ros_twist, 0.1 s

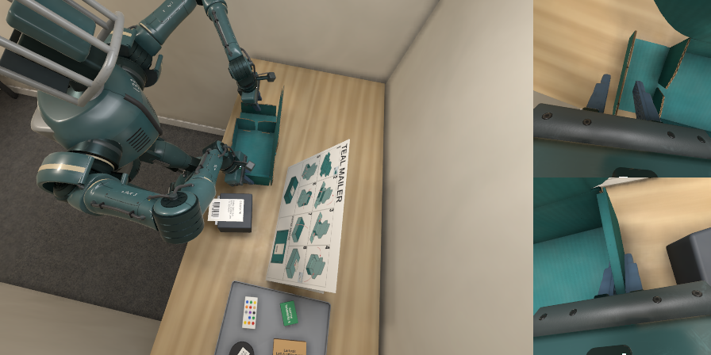R 449 -72 811, 50 -2 -86, -5 -100 0, 9. L 456 232 875, 27 17 -95, -4 -98 -18, 35. Base. Camera 490 -429 1655, 2 40 -92, 100 5 4

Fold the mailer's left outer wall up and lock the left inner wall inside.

right_twist: {linear: {x: 0.000, y: 0.000, z: 0.000}, angular: {x: 0.00, y: 0.00, z: 0.00}}
right_gripper: {position: 0.007}
left_twist: {linear: {x: 0.002, y: 0.009, z: -0.057}, angular: {x: 0.03, y: 0.02, z: 0.00}}
left_gripper: {position: 0.032}
cmd_vel: {linear: {x: 0.000, y: 0.000}, angular: {z: 0.00}}
